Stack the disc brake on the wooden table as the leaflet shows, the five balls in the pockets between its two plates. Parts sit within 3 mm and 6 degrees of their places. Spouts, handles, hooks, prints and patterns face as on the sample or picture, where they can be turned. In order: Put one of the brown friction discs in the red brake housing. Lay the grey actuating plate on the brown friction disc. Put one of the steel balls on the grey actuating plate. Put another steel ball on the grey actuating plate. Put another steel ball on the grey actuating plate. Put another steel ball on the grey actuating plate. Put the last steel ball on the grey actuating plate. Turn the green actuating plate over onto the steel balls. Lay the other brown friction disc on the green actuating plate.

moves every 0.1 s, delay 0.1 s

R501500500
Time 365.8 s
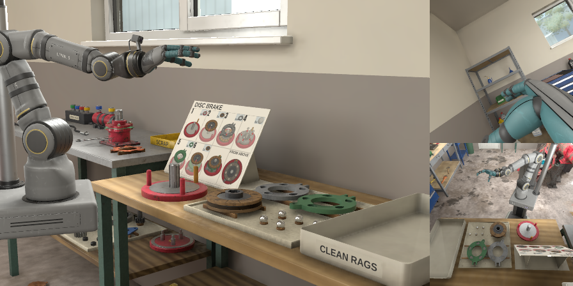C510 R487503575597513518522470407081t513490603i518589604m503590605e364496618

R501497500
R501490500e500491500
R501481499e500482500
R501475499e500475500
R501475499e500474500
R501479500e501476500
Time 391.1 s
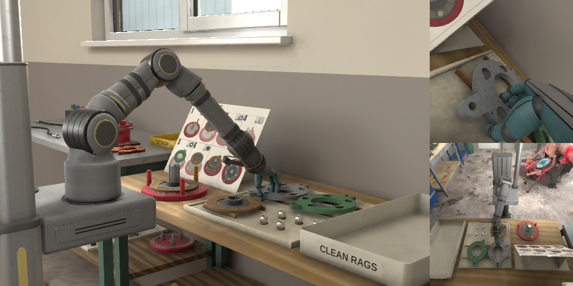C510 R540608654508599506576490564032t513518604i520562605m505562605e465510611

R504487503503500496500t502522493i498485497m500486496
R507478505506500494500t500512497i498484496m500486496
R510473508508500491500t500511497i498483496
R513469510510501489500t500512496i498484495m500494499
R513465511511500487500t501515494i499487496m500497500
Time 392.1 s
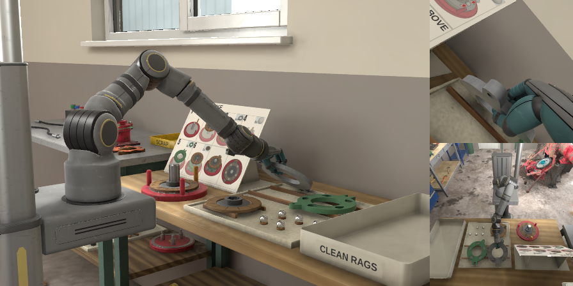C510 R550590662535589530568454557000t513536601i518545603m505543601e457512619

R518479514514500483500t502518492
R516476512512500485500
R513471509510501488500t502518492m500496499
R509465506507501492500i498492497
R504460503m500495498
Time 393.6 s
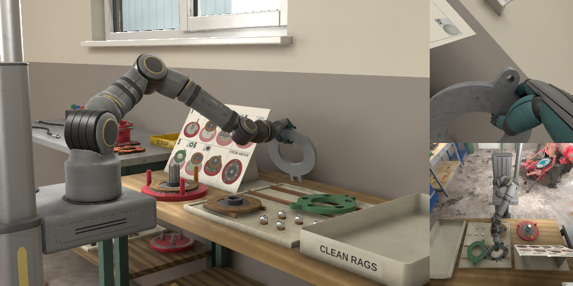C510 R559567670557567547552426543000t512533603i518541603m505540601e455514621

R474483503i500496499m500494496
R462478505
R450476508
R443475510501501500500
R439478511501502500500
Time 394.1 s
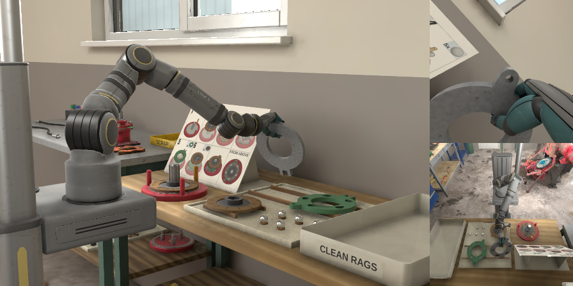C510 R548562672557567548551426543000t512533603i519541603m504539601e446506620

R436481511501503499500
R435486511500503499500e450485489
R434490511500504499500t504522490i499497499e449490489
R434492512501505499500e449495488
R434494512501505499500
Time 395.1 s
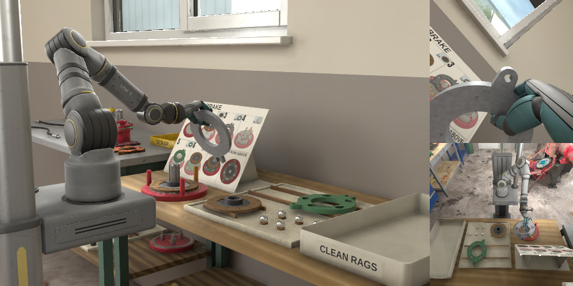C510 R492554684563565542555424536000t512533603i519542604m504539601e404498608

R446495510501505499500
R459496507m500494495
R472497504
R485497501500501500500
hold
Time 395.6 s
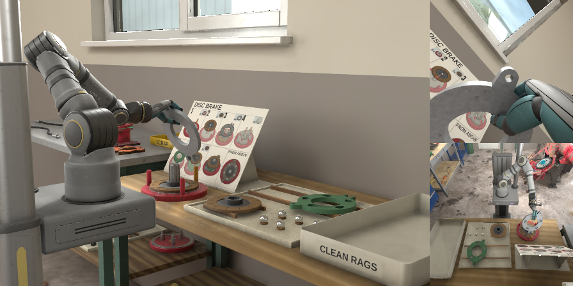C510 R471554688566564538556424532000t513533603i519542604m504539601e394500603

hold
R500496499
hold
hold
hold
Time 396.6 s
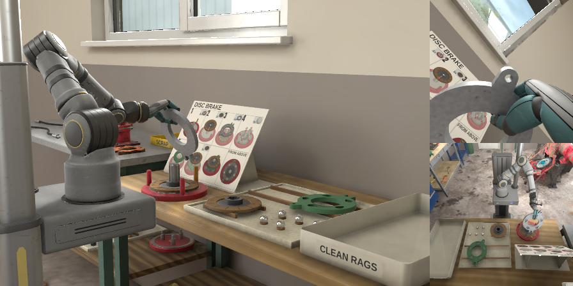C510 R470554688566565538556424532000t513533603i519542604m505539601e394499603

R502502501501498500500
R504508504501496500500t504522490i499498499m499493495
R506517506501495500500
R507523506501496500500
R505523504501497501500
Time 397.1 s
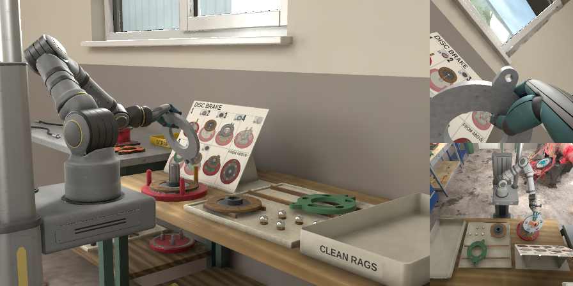C510 R471559690564564541555424534000t513533603i519543604m505538601e393502605

R503519501i499496499m499492494
R502510499
R501502498501500500500
Rm500494495
R500496498
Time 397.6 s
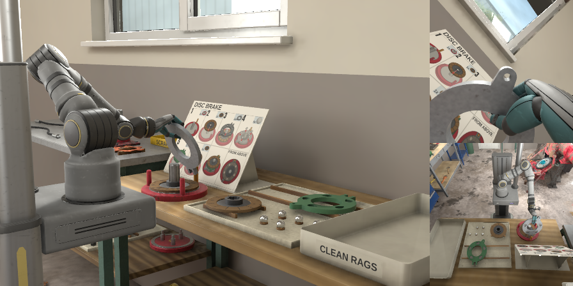C510 R472566691563565543555424534000t513533603i519543604m504537600e392507610

hold
hold
R499498499500498500500
R499501500500497500500
R501504502500496500500e497508504
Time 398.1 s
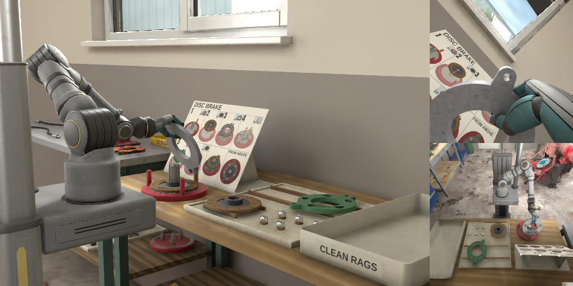C510 R472566691563565543555424535000t513533603i519543604m504537600e392507610

R504506504501497500500e498512508
R506507504e500512510
R505508502501498500500
R502508500
R500506499
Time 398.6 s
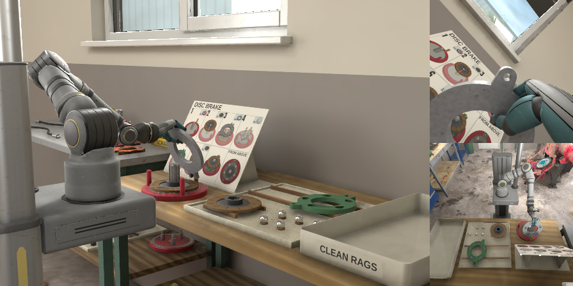C510 R474571693561565546553424537000t513533603i519543604m504537600e392512614

R500502498
hold
hold
hold
hold
R499500498
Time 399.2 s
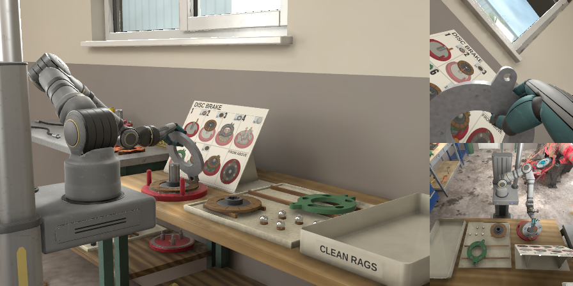C510 R474573693560565546553424537000t513533603i519543604m504537600e392513615

R499507498499499500500t502517493i500497499m500496497
R497506495498498501500t500506498i500499500m500499499
R494502492496496503500t500499500i500501500m500501500
R493500489495494504500i500502500
R492500488494494505500t500501500i500501500m500499500
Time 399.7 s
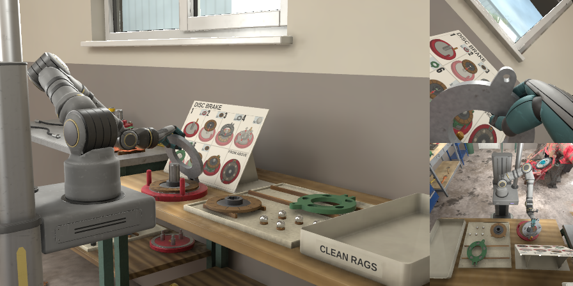C510 R472575692558567546553426541000t513530604i519543604m504538600e392513615

R490500486494494505500t500504499i500501500m500501500
R488500486495494505500t500504498i500503500m500503500
R487500484495494505500t500498499i500511501m499513502
R485502483496495505500t501505498i500506501m500509502
R485506482t501502498i501509501m500514503
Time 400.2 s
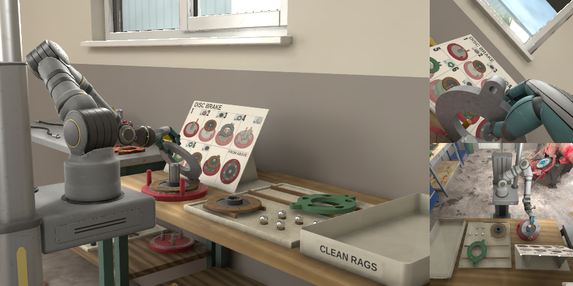C510 R467576686549574546554433551017t512518605i519550605m504546602e393505609

R484511482t501503498i501508500m501510502
R485516483i501507500
R486520485m501504501e487510497
R489520488499500500500t500508499e488512500
R492517491t500510499i500501500e490511501
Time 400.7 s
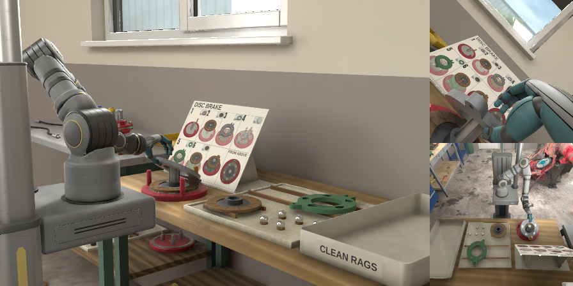C510 R460583679546576546554435553034t513512604i520559605m505559605e391504605

R496510494t500511499
Rt500511499
Rt500511499
Rt500511499
hold
R501499499t500510499
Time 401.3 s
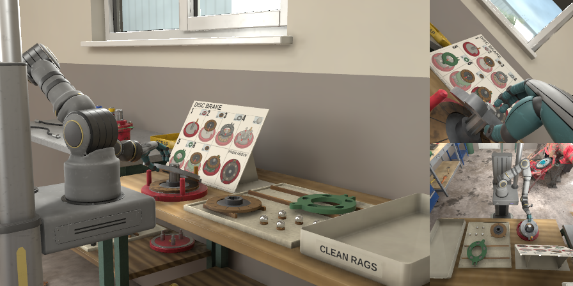C510 R458587677547576545554435554030t513517604i520559605m505559605e388507606

R501504497500500501500
R500511495499500502500
R499518494498500502500
R498523495498500503500
R498522496498500503500
R498519497498500503500
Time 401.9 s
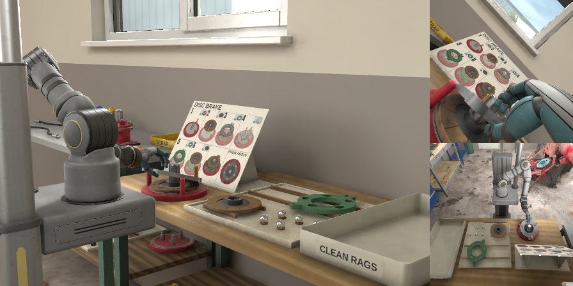C510 R457592675545578544555437555029t513518605i520559605m505559605e387510608

R499516497498500502500
R498513496498500502500
R496510495
R495507493
R494504492t500509498
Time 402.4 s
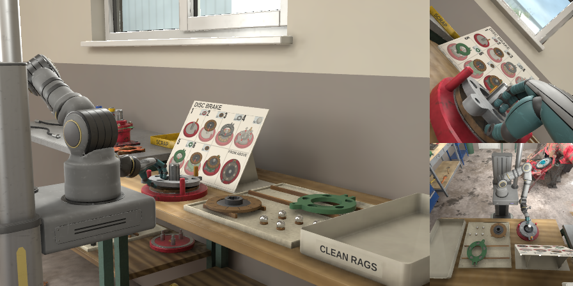C510 R455600674543580542557440556030t513517605i520559605m505559605e387514611

R494503492
R495502495
Rt500497501
Rt500494501
R501500499
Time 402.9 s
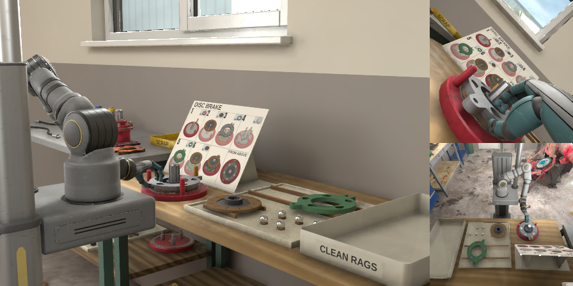C510 R453601671543580542557440556022t513525603i520559605m505559605e385514609

Rt500496501
hold
hold
R501500500
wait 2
R501500500
Re507496504
Re514491507
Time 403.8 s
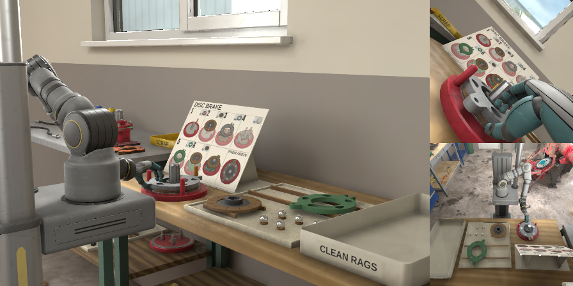C510 R453602671543580542557440556028t512519605i520559605m505559605e385514609

R500497499e515487505
R498492496e510486498
R495480494499500501500e509475486
R492467492497500503500
R503461493495499505500
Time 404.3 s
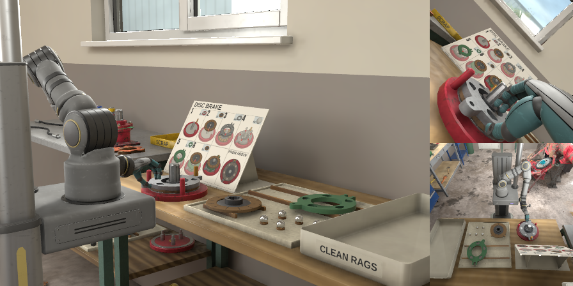C510 R451598670542581541557441557028t512519605i520559605m505559605e390508609

R523463497494497506500
R545474502495496505500
R560486504497495503500
R567495502499494501500
R570500499500493500500
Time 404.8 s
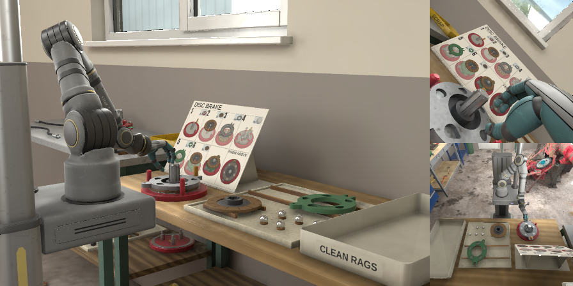C510 R465586670535586538558449563028t512519605i520559605m505559605e405493603

R570501493500493500500m500501500
R568502486500492500500
R564502475500492501500
R558502464499491501500e546507509
R550501454499491501500t500499500i500501500e542507505
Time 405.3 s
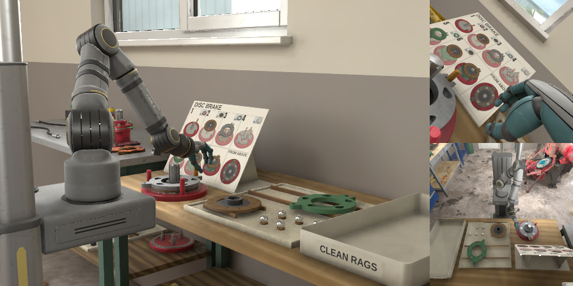C510 R494586665531586541551449569028t512519605i520559605m505560605e425495612

R540502445499491500500
R531502439500492501500
R523502435500492501500
R520502434499494501500e537510496
R520502434498495502500e536512496
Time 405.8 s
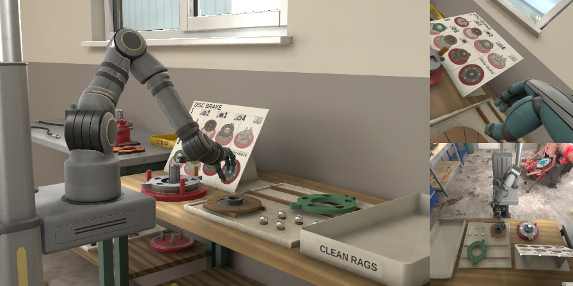C510 R509587643525586544543449575029t512518605i520560605m505560605e443497613

R527503439496500504500e534513496
R538504448492505507500e530513496
R548506456489510509500e526514497
R554507460488513510500e524515498
R557506462487515510500e524517498
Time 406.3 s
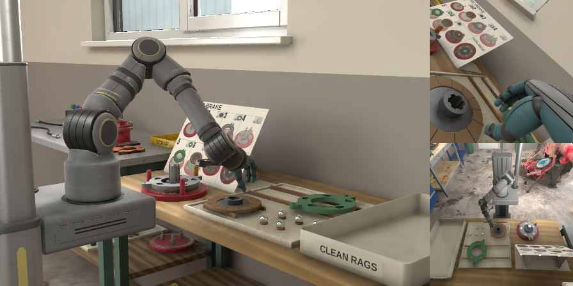C510 R525589616518592535549461578030t512518605i520560605m505560605e457503611

R558506462487515510500e525519497
R558506463487515510500e526522495
R558507463487515510500e528526493
R556506464487515509500e529527490
R553506467488514508500e528528488
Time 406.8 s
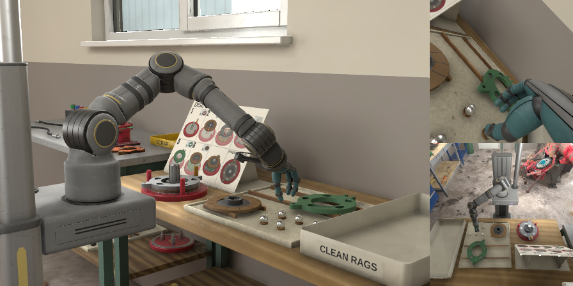C510 R549592599508599513570485570030t512518605i520560605m505560605e469512609

R544505473490512507500e524525488
R532504481493509505500
R519502489
R509500495498502501500
R504500499499501500500
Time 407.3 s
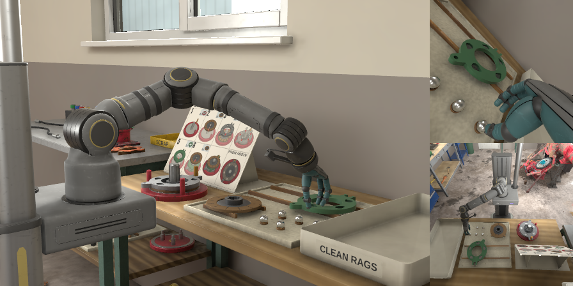C510 R564594588500600501580500560030t512518605i520560605m505560605e479522604

hold
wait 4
R499499500
hold
hold
hold
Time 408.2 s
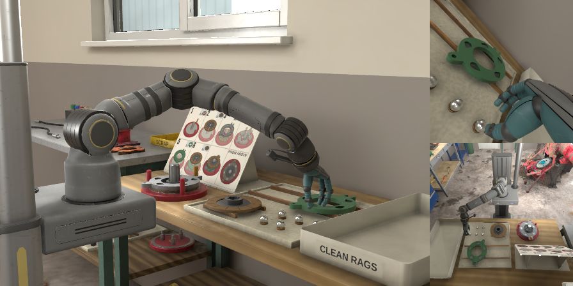C510 R565594588500600500580500560030t512518605i520560605m505560605e479522604

R500504500
R501509499
R502518497
R502525496
R502528497
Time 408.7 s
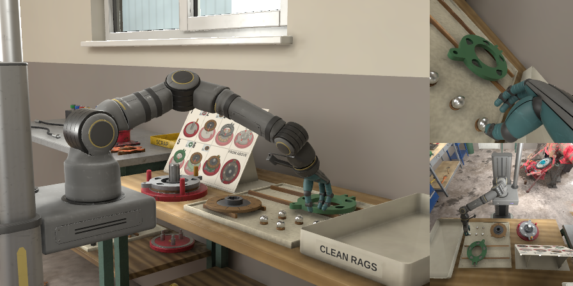C510 R565598588500600500580500560030t512518605i520560605m505560605e480524604

R502525498
R501520498
R500514499
hold
R500503500
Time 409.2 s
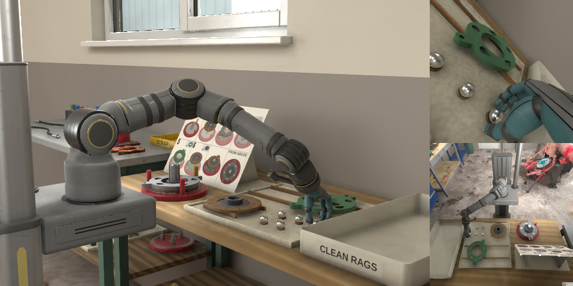C510 R565607587500600500580500560030t512518605i520560605m505560605e483529602

hold
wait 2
Rt500506500i500496500m500495500
hold
Rt500506500i500496500m500495500
Rt500504500i500496500m500496500
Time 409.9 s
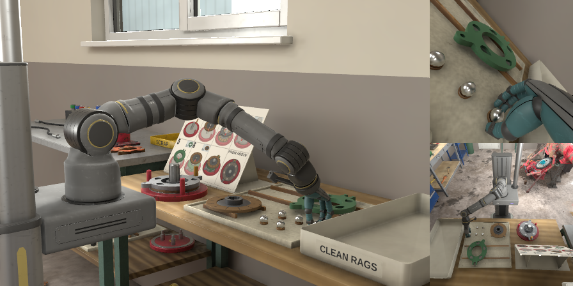C510 R565608587500600500580500560023t512522605i520558605m505557605e483529602

Rt500501499i500501500m500500499
Rt500501499i500501500m500500499
Rt500503499i500499500m500499500
Ri500498500
hold
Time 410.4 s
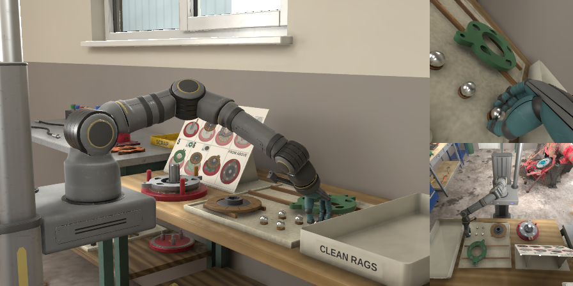C510 R565608587500600500580500560018t513525604i520556605m505555605e483529602

hold
hold
R499493501
R498485503
R496470506e490485508
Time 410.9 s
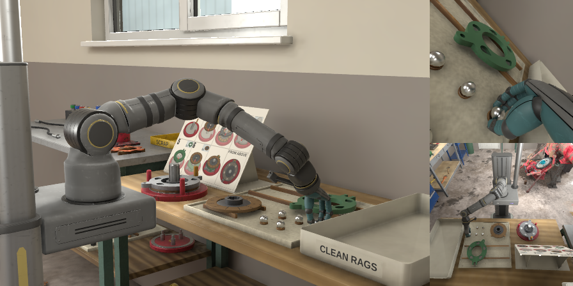C510 R565607587500600500580500560016t513526604i520555605m505554605e483529602

R493459509500499500500e486479510
R487452515500497500500t500501500e480473513
R481452523500496500500e474470515
R472459533500493500500e468471519
R466469541500491500500
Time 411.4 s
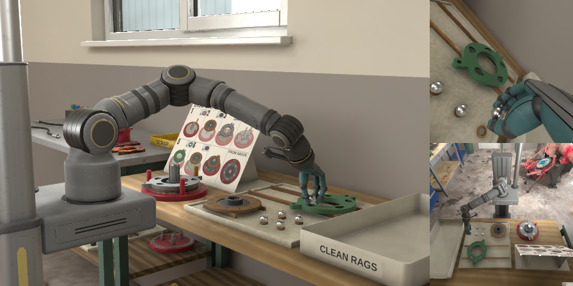C510 R561591592500600500578500562017t512525604i520555605m505554605e476519607

R460482547500489501500
R457490551500487501500
R456495553500486501500
R455497554500486500500e460486515
R455498555500486500500e460488513
